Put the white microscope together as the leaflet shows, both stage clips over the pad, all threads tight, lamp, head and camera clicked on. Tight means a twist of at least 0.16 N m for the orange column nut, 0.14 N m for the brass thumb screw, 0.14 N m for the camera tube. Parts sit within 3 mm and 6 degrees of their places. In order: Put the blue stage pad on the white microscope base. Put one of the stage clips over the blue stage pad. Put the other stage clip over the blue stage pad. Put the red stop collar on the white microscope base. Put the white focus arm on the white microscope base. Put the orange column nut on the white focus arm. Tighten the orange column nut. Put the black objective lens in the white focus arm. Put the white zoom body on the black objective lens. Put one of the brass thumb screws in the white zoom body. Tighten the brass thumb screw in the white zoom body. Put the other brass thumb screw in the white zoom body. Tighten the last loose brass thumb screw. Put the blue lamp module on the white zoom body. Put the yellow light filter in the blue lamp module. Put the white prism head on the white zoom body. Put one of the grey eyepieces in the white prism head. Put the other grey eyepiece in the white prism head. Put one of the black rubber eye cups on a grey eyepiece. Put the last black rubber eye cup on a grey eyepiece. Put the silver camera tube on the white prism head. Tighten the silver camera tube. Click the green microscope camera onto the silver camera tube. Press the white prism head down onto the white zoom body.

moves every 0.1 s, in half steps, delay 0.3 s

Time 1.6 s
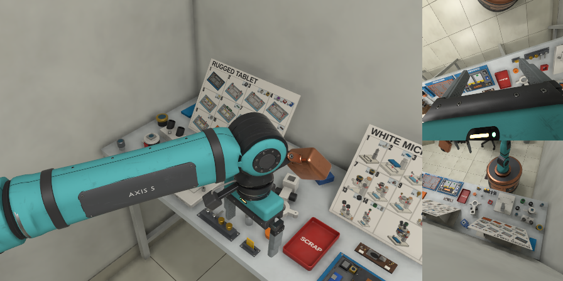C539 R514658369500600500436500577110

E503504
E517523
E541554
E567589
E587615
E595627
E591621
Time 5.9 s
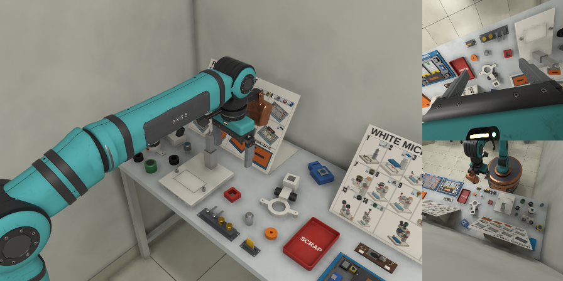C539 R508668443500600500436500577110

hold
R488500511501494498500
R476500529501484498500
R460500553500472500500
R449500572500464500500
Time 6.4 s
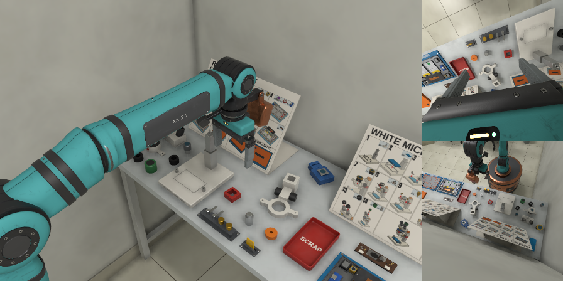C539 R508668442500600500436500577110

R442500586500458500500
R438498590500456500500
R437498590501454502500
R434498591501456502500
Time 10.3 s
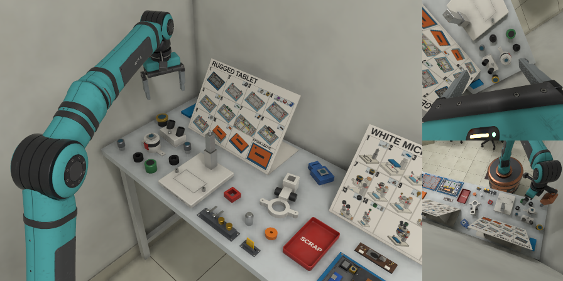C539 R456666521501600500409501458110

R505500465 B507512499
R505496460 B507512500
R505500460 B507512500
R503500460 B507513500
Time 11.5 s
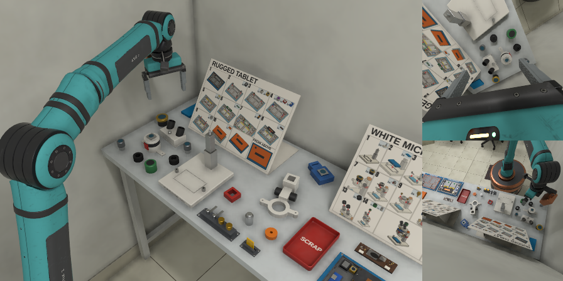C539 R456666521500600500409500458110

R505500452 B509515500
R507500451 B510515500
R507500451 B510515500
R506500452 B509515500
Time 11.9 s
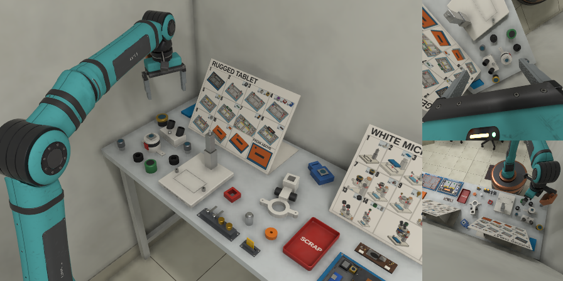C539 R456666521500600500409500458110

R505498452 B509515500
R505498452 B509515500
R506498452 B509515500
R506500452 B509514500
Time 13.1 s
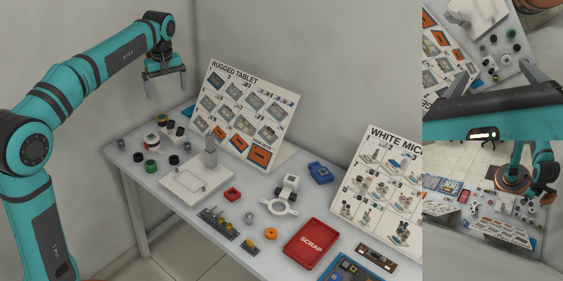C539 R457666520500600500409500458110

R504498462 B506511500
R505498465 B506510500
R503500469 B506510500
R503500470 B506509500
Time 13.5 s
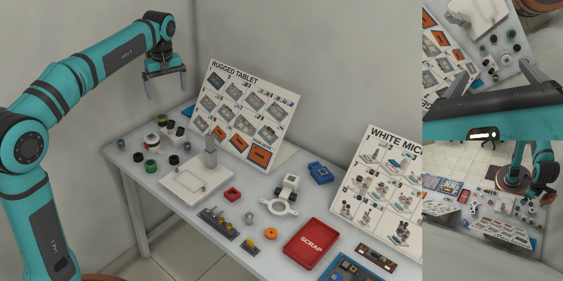C539 R457666520500600500409500458110

R502500472 B505508500
R504500473 B505507500
R505500476 B504507500
R503500479 B503506500
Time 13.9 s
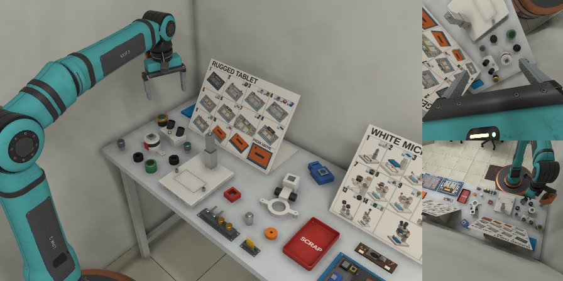C539 R456666520500600500409500458110

R502500481 B502505499
R501500483 B502504499
R501500487 B502504499
R501500489
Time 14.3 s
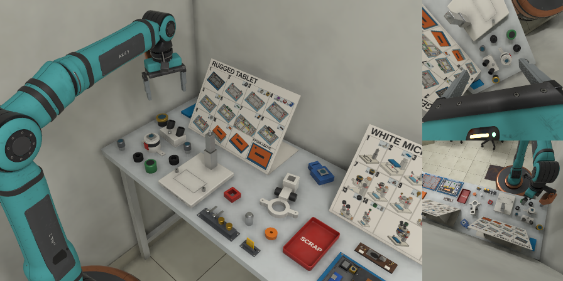C539 R457666520500600500409500458110

B500502500
R502500492
hold
hold
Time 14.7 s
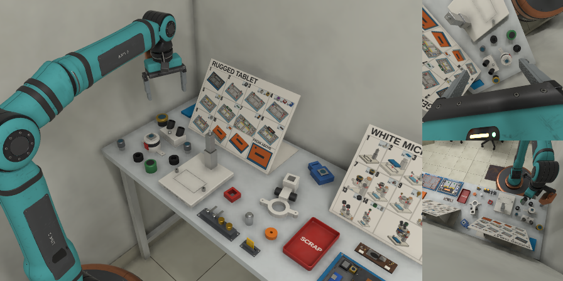C539 R457666519500600500409500458110

hold
R499498497
hold
hold
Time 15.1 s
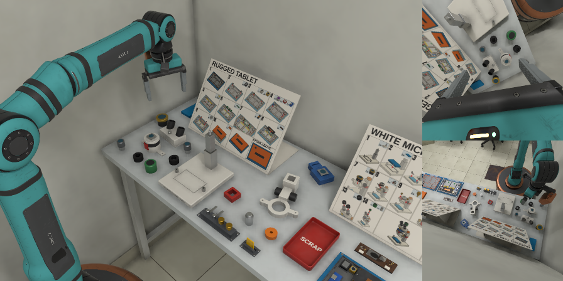C539 R457666519500600500409500458110

R499500502500494500462
R497502507500488500500
R495506515500478500500
R494506522500472500500
R494506528500464500500
R492506533500460500500
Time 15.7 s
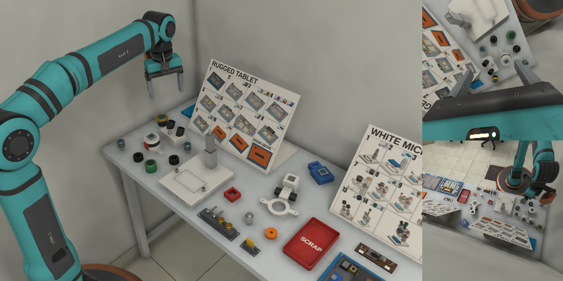C539 R457666520500600500410500456080

R491508535500456500500
R490508537500456500500
R490508536502456501500
R492508537501456501500
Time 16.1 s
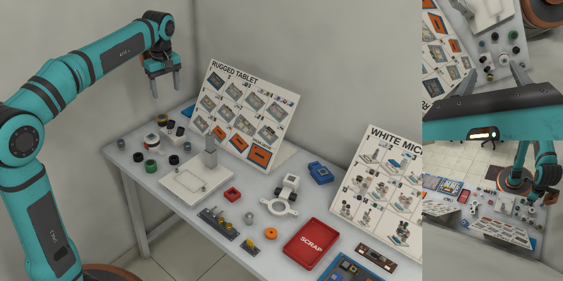C539 R455667525501600500422500437072

R492508536500454500500
R491508537500454500500
R489508537500454500500
R491508536500456500500
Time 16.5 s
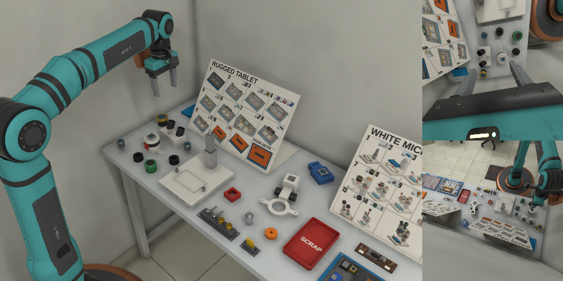C539 R454669532500600500441500420072

R491510536500456500500
R493510535500456500500
R492508537500454500500
R494508537500454500500
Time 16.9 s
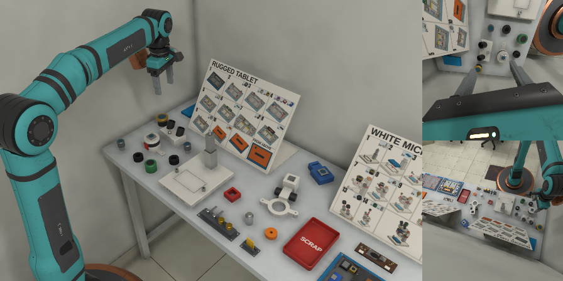C539 R452670539501600500464500407072

R494508538500456500500
R493508535500456502500
R491508535502456502500
R490512538502454500500
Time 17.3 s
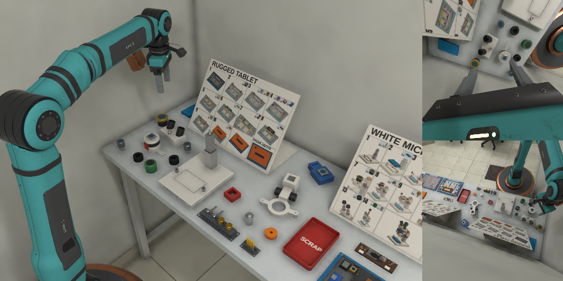C539 R451672545501600500489500401072

R494518542500454500500
R499524546500456500500
R502534551500456500500
R504542555500456500500
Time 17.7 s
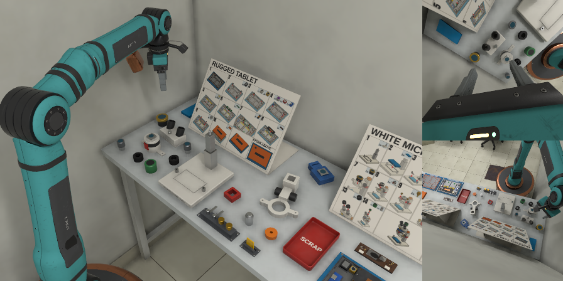C539 R450674551500600500512500401072

R508550559500456500500
R512560563500456500500
R516562565502458501500
R516558562502462501500
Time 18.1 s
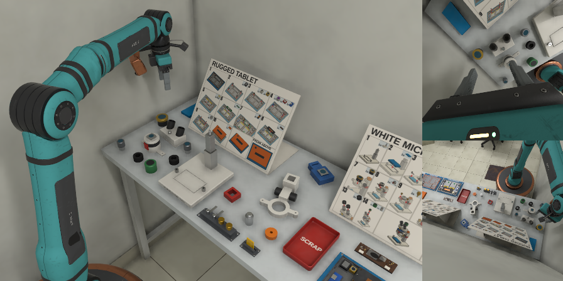C539 R450680561500600500540500408072

R514550552500468500500
R510542541501474498500
R508532529501480498500
R506520518501486498500
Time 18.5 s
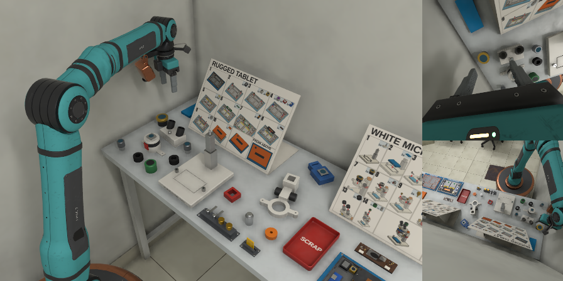C539 R452689570500600500559500419072

R505510510
hold
hold
R500498497
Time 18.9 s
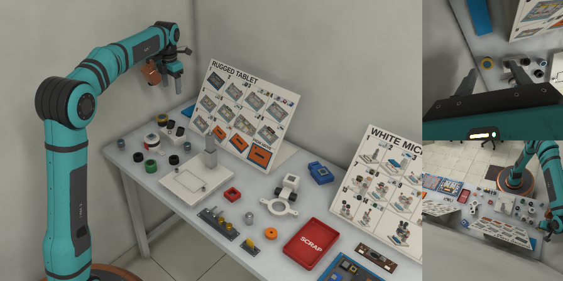C539 R454695576501600500569500427072

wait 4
R500496497
hold
hold
hold
R507510504
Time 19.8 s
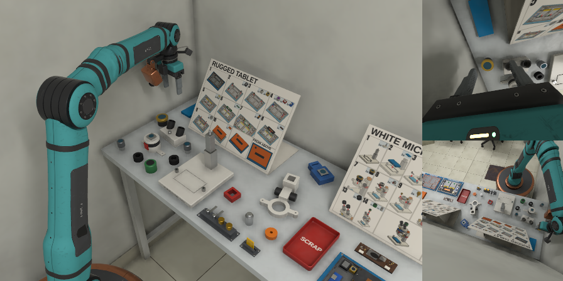C539 R454696577501600500570499428072

R516524515501500501500
R527542526
R536556538
R543570547
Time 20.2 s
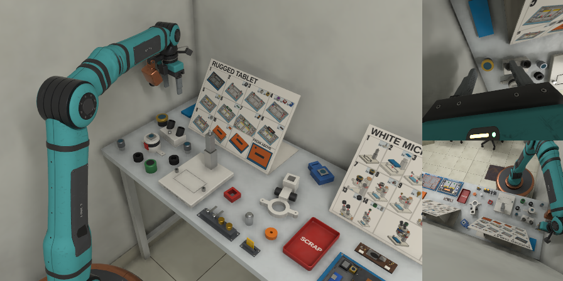C539 R455696578501600500570499428072

R550582554
R552592556
R547594552
R536592540501500501500
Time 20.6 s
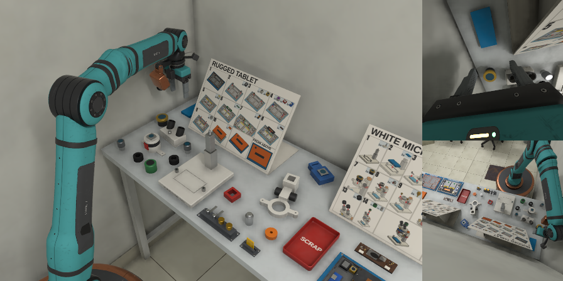C539 R462708586500600500570500428072

R524588529
R514578517
R506564508
R501548504
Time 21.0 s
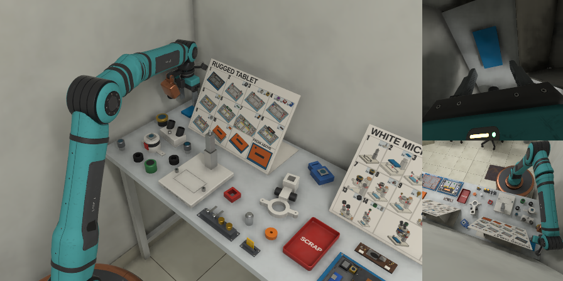C539 R469724594499600500570501428072

R500532500
R499518499
hold
hold
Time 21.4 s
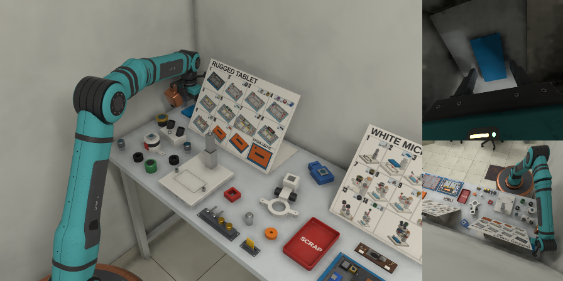C539 R469733595499600500570501428072

hold
R500498497499498499493
hold
R500498497499498499497
R500498497500500500500
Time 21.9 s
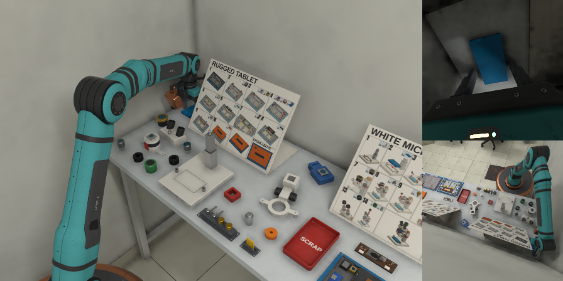C539 R469734595499600501570501428072

hold
hold
hold
hold
R499498499500500500493
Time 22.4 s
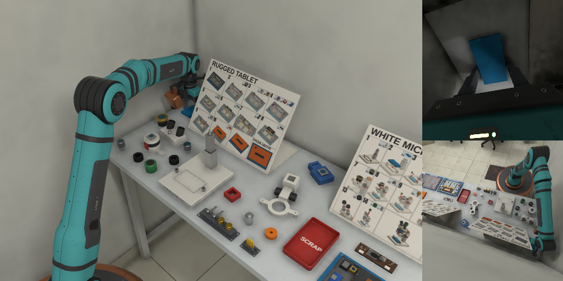C539 R469734595500600500570500429062

hold
R500498497500500500493
hold
hold
hold
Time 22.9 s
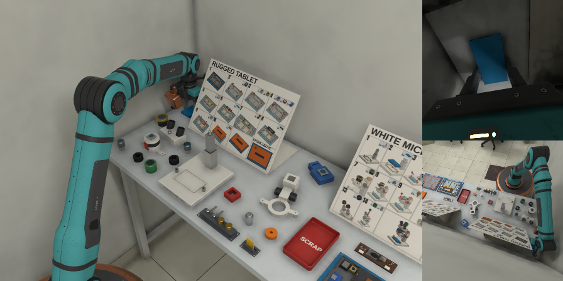C539 R469734595500600500570500429055

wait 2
R500482497
R499466496
R496440493
R493422487
R484410476
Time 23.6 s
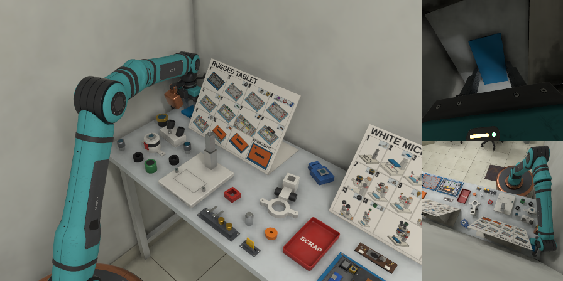C539 R469732595500600500570500429055

R471408461
R456420445
R444432431
R439442423500502500500
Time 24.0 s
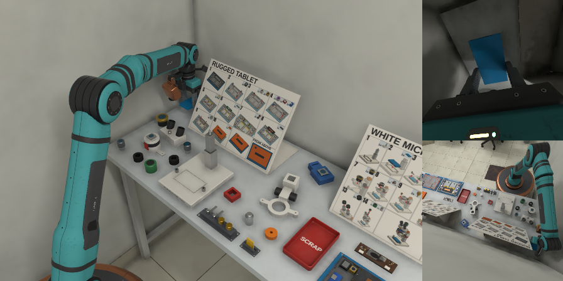C539 R467719592500600500570500429055

R438448414500504500500
R442452407500512500500
R450460402500522500500
R467472403500532500500
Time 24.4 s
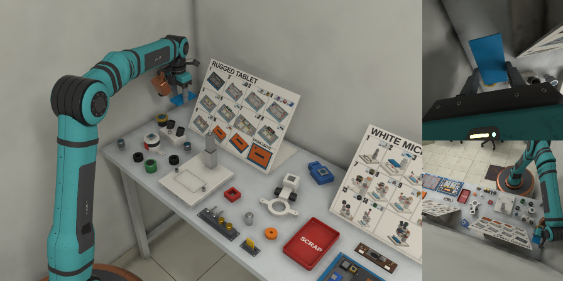C539 R458709580500600500570500428055

R484484406499538502500
R495492412499542502500
R501496415499542502500
R500498416500542500500
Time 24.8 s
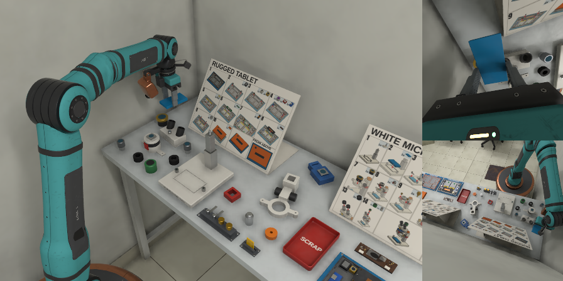C539 R451704565500600500557500418055

R500500414500542500500
R500500414500544500500
R501500415500544500500
R502500415500544500500
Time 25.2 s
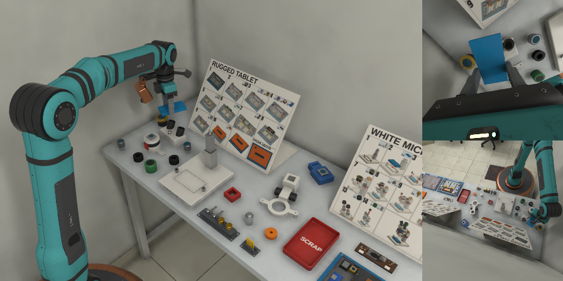C539 R451704553500600500539500408055

R500498414500544500500
R501500413500542500500
R503502414500542500500
R512506412500544500500
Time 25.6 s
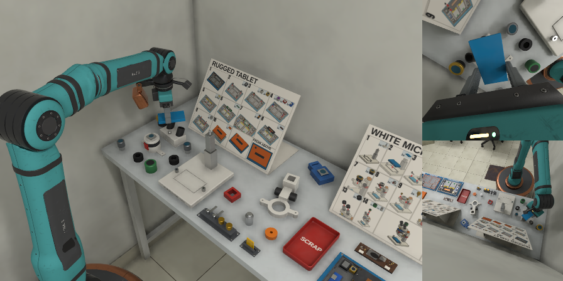C539 R451704537500600500511500401055

R519506412498544500500
R527510410498544500500
R531514409500542498500
R538520406500544498500
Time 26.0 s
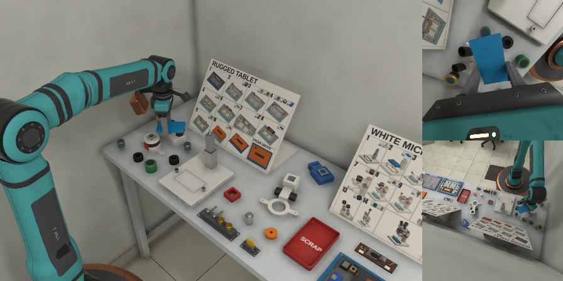C539 R452705525499600501489500401055

R544522405499544498500
R548526405500544500500
R549526406500542500500
R548526407500542500500
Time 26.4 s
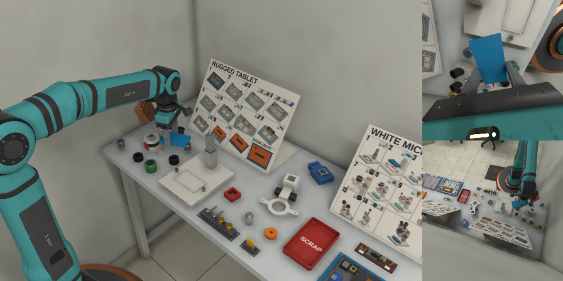C539 R459708508500600500462500408055

R547528409499540498500
R538540420499534498500
R532554436499528498500
R521562459
